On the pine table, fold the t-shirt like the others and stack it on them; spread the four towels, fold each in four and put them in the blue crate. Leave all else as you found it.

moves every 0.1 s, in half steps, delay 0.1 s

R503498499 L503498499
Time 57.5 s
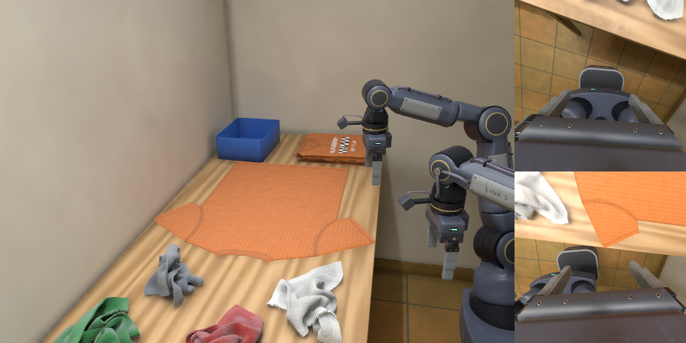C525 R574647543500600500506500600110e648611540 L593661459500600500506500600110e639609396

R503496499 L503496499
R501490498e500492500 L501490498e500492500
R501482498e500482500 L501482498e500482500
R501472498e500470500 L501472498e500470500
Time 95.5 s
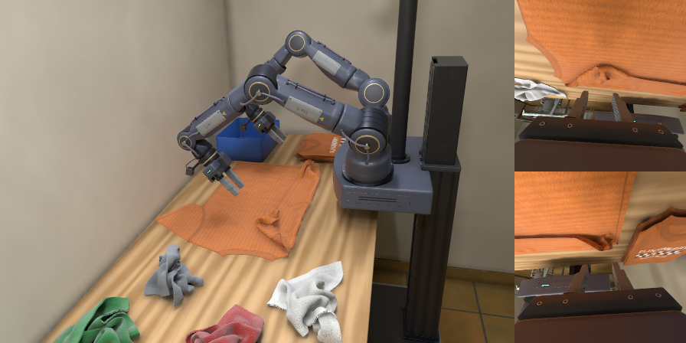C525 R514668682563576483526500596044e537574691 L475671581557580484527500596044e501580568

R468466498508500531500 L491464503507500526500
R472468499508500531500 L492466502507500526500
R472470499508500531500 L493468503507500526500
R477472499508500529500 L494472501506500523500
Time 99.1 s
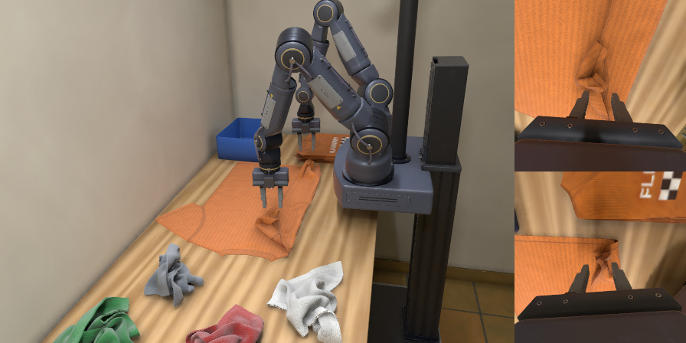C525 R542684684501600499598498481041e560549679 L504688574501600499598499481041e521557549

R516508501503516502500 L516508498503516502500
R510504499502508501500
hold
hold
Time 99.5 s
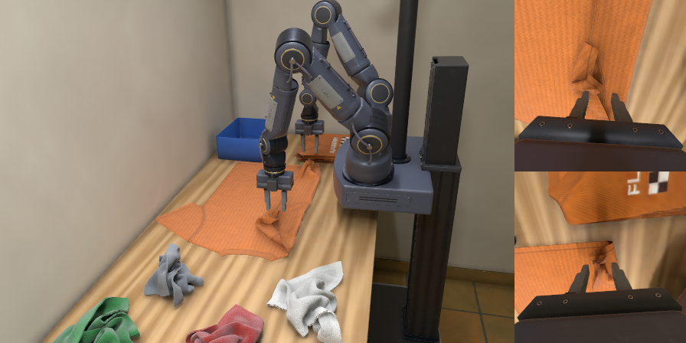C525 R544685684500600500596500473041e559550679 L505689574500600500596500474041e521558549

hold
R503504499 L500504500
R503510499 L500510500500500500497
R503516499 L500514500500500500497
R503518499 L501518498
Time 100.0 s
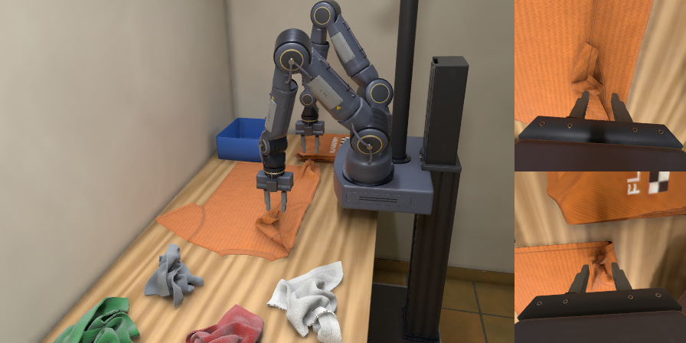C525 R544687684500600500596500473041e557551679 L505691574500600500596500474041e519559550

R504522498 L500522500
R505524496 L500524500
R504526498 L500526500
R505526496500500500503 L500526500
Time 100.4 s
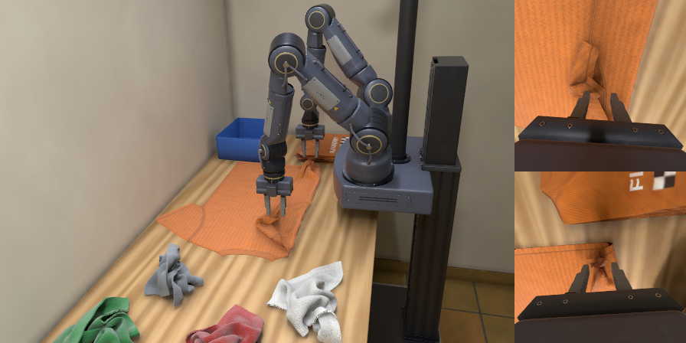C525 R544691684500600500596500474041e551555681 L505695574500600500596500474038e515562554

R504524498 L500526500
R504524498 L502524501
R504522498 L502522501
R504518498 L500518500499500502497
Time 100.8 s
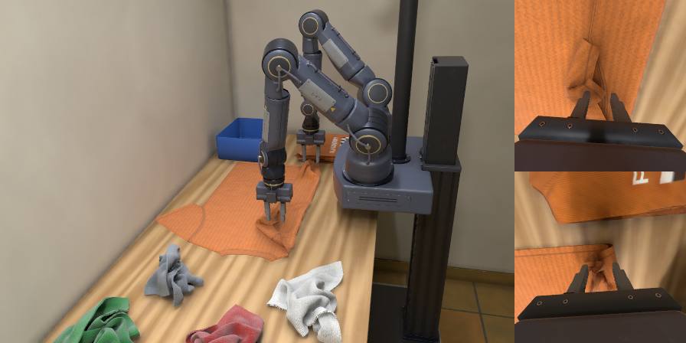C525 R545697683500600500596500474044e546560682 L505701574500600500596500474038e511566559

R503512499 L500514500
R503510499 L500510500
hold
L500502500500500500497
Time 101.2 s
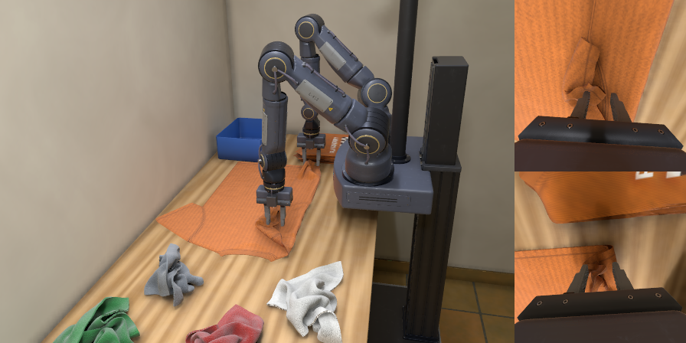C525 R545700683500600500596500474044e544563683 L504703574500600500596500474035e510567562

hold
hold
L503500499
hold
hold
R501500498500500500493 L503500499500500500496
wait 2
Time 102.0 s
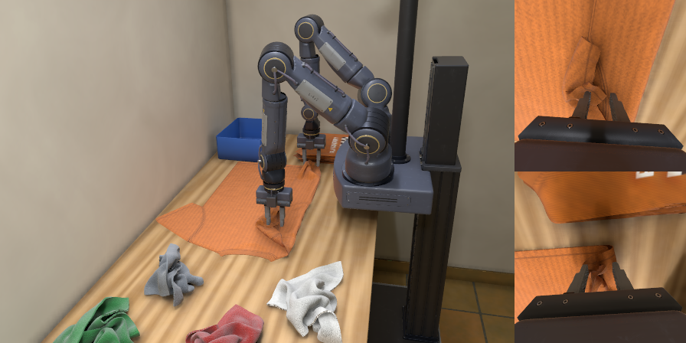C525 R545700683500600500596500474044e544563683 L504703574500600500596500474035e510567562

R502498501
hold
hold
R503500499500500500493 L502500501500500500494
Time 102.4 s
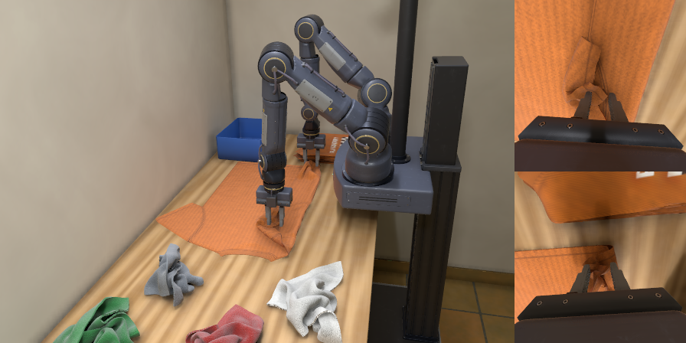C525 R545700683500600500596500474037e544563683 L504703574500600500596500474031e510567563

L500500500
R501498498500500500492 L499500502501500498494
L497500501
R500498500500500500494 L498502499500500500495
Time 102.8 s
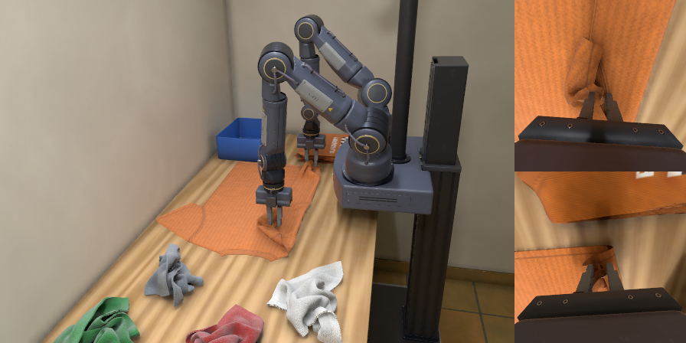C525 R545699683500600500596500474022e544562683 L504703575500600500596500474019e509568560

R502500501 L497500501
R502500501499500502493 L499500502500500500495
L497500501500500500500
R503498499500500500495 L498500499500500500495
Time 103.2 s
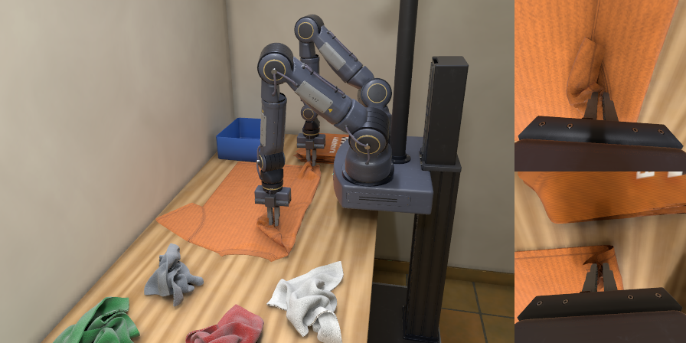C525 R545700683500600500596500474008e545563684 L503703575500600500596500474009e509568560

L498500499
L497500501
hold
L499500502
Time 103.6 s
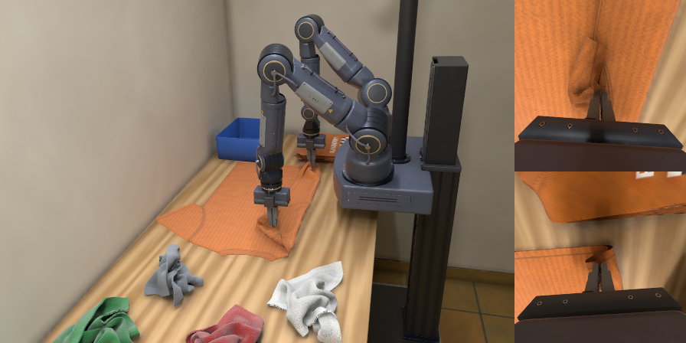C525 R545699683500600500596500474004e544563684 L502703575500600500596500474003e509568559

hold
hold
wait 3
R500496500 L500492500
R502494501 L498484499
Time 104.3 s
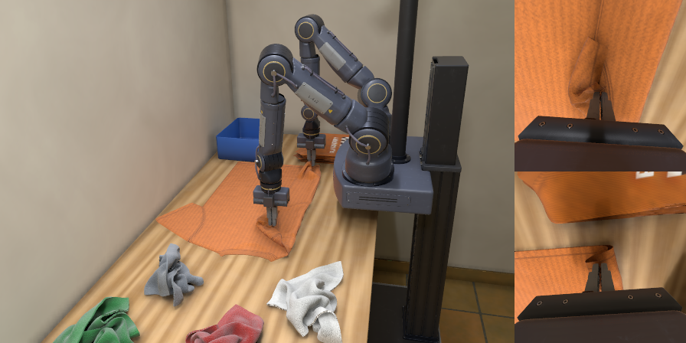C525 R545699683500600500596500474004e545562684 L502703575500600500596500474003e509568559

R501490503 L496474500
R500490504 L493470500
R496488507 L484466502
R495490508499500497500 L479470503499500497500
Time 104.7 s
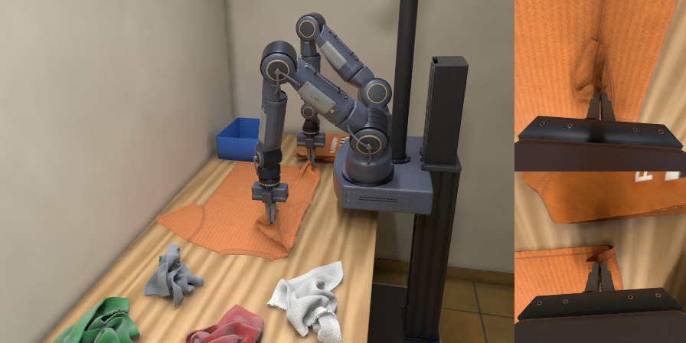C525 R544697684500600500596500474004e547561684 L500697575500600500596500474003e513565552

R495496508497500486500 L473478504496500488500
R495500508495500478500 L471486505494500477500
R492500509493500474500 L468490506494500472500
R492500509493500474500e486516507 L468492506493500474500
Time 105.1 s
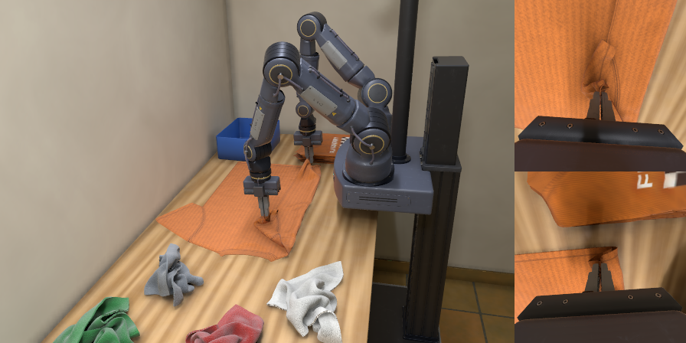C525 R543697686511599497596489474004e545561683 L494694576511599497596489474003e511569546

R494502510493500474500e482522510 L468492506494500477500
R492502512494500477500 L469494508494500477500
R491502511494500480500 L465496506494500480500
R494504510495500485500 L465500506496500483500
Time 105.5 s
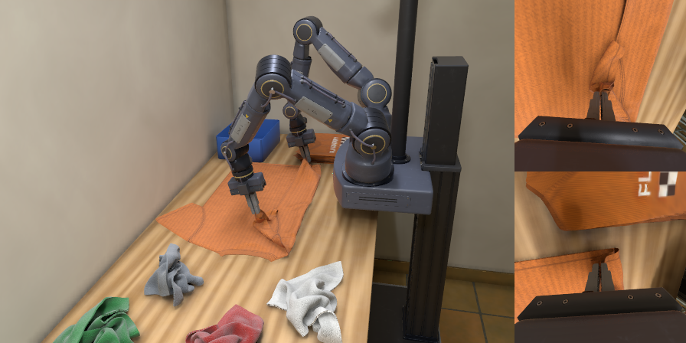C525 R541697688528596492592471475004e542566684 L487693578528596492592471475003e505577547

R494506510498500492500 L463508505
R494508510 L465516503
R494510510 L467522503
R494512510 L468524501
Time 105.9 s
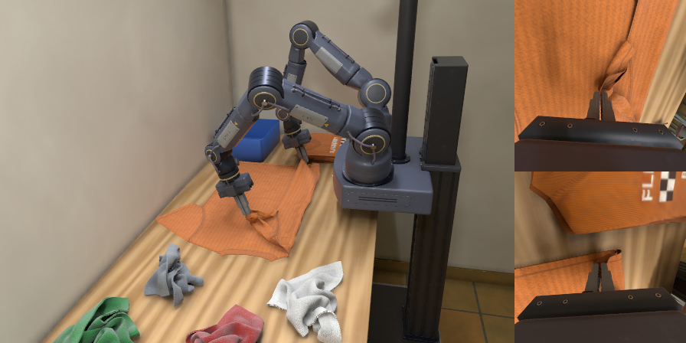C525 R539699690533594491591466475004e539569685 L479695579533594491591466475003e501584549

R496512507 L473526502
R497510505 L478522500
R500506504 L486518500
R501504503 L490512501
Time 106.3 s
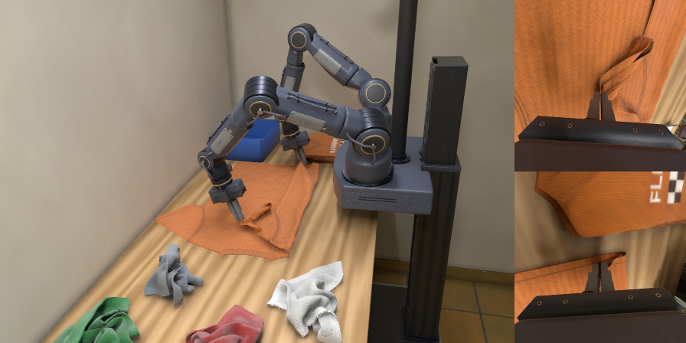C525 R538701692533594491591466475004e538571686 L474700579533594491591466475003e498589550

hold
hold
hold
hold
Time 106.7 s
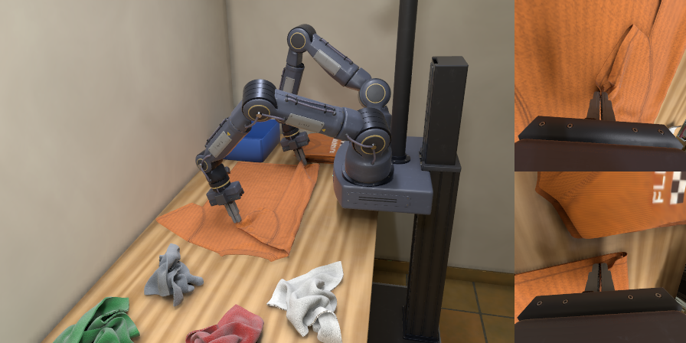C525 R538702692533594491591466475004e538571686 L473701579533594491591466475003e497590551

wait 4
R502500501501500503510 L503500499501500503505
R502502501502500508509 L503504499502500508510
R503504499503500514500 L503506499503500514500
R500506500504500517518 L500506500504500517519
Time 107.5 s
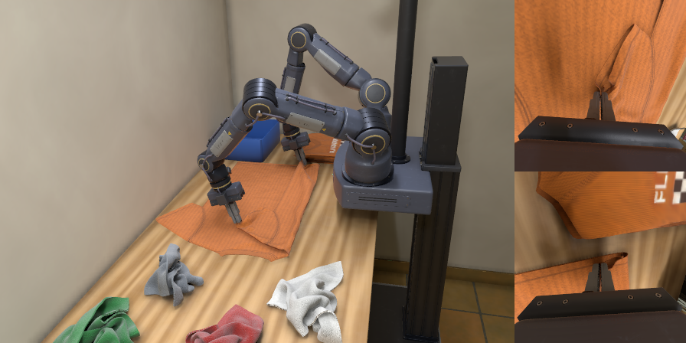C525 R538702692528596492592471475008e539570687 L473702579528596492592471475005e498588550

R500506500505500518500 L499506502505500518500
R496506502506500520512 L496506502506500520505
R489504502507500526500 L490506501505500525500
R482504505508500529500 L482504503506500528500
